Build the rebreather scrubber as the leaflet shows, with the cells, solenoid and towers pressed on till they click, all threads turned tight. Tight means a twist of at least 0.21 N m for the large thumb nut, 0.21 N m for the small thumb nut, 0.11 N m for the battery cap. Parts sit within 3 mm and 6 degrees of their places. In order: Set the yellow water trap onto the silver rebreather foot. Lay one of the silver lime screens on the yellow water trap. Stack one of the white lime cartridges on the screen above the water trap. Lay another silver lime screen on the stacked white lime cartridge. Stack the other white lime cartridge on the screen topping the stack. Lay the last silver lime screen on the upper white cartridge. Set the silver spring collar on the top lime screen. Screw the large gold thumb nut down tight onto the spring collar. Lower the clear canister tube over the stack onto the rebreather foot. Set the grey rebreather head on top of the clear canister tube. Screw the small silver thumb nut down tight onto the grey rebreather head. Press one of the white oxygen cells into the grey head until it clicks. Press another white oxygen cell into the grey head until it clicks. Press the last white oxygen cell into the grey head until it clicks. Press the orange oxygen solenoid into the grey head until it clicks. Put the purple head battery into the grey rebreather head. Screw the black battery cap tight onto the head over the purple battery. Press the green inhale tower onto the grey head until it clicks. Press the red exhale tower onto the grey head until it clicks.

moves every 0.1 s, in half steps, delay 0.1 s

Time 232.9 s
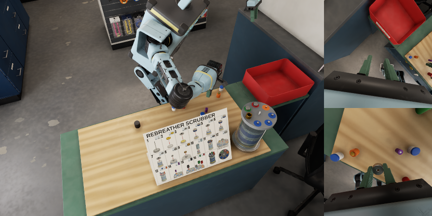C552 R565746469501600500456500410028e513684413 L638682564520597483440498420035e612648646

R538410434
R541414431
R542418428
R543422427
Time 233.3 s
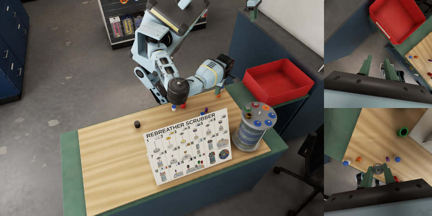C552 R574727454501600500456501410028e510674410 L638682564520597483440498420035e612648646

R544422424
R546426423e508460502
R545428421
R545428421
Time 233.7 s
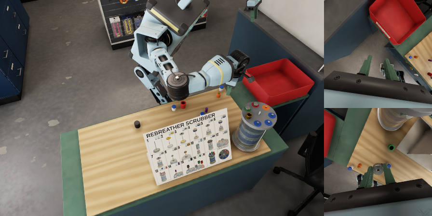C552 R583710437500600501456501410028e511666411 L638682564520597483440498420035e612648646

R547430420
R548432419
R549436417
R548438415497498499500
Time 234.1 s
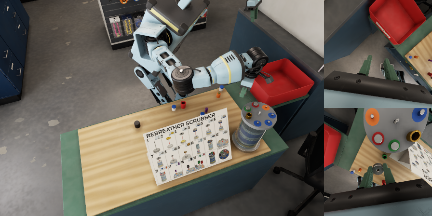C552 R592697421500600501456501410028e516661413 L638682564520597483440498420035e612648646

R545452421
R543466430
R538480434
R531504445
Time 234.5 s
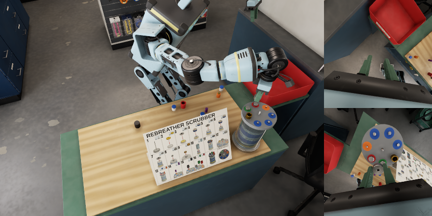C552 R602687403500600501456501410028e531653422 L638682564520597483440498420035e612648646

R523524459
R515528478
R507518492
R502510499
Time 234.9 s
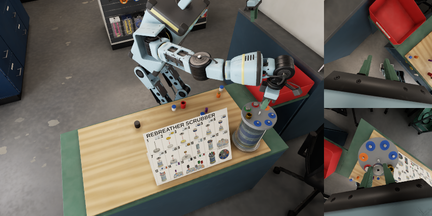C552 R606691398500600500456500410028e536654426 L638682564520597483440498420035e612648646

hold
hold
R497528499
R496550498e484522484
